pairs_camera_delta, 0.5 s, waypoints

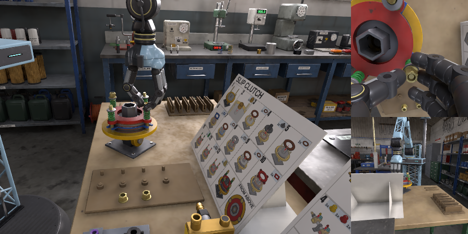R -93 -49 774, -3 91 42, 99 8 -9, 14, tips 0 -17 175, 30 10 176, 0 20 179, -30 9 176. Base. Camera 1308, 4 -91 -41

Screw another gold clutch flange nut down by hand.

position x=+0 y=+0 z=+4 rotation rx=-2.2 ry=+54.1 rz=+24.9 grip=-14 thumb thumb_x=+0 thumb_y=+8 thumb_z=-3 index index_x=+0 index_y=+0 index_z=+0 middle middle_x=+0 middle_y=-14 middle_z=-4 ring ring_x=+0 ring_y=-1 ring_z=+0 | base forward=+0 left=+0 turn_left=+0.0
